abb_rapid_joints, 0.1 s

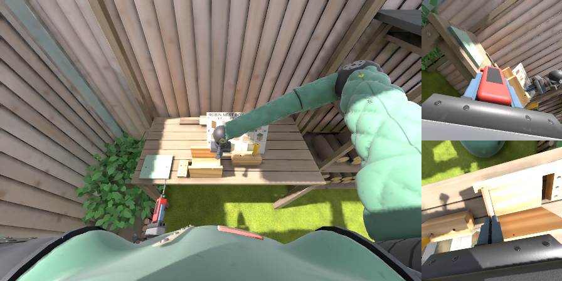R joints 88 28 -126 115 68 -58 -85, 585 -52 911, 4 0 -100, 1 100 0, 3. L joints 7 58 -96 118 -87 -92 -15, 308 268 838, 100 1 1, 0 -71 71, 42. Torso joints 889. Base. Head 0 52. Camera 136 3 1641, 61 0 -79, 0 -100 0
T_ROB_R: MoveAbsJ [88.2,28.0,-126.4,115.2,67.5,-57.7,-84.6], vmax, fine, tool0;
T_ROB_R: g_MoveTo 2.9;
T_ROB_L: MoveAbsJ [7.1,57.6,-95.8,117.9,-87.1,-92.3,-15.1], vmax, fine, tool0;
T_ROB_L: g_MoveTo 41.9;
Set_torso [888.8];
Set_base [0.0,0.0,0.0];
Set_head [0.0,51.9];

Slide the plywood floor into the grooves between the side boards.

T_ROB_R: MoveAbsJ [86.7,27.6,-126.8,113.8,66.5,-56.9,-84.7], vmax, fine, tool0;
T_ROB_R: g_MoveTo 0.4;
T_ROB_L: MoveAbsJ [7.1,57.6,-95.8,117.8,-87.2,-92.3,-15.1], vmax, fine, tool0;
T_ROB_L: g_MoveTo 32.0;
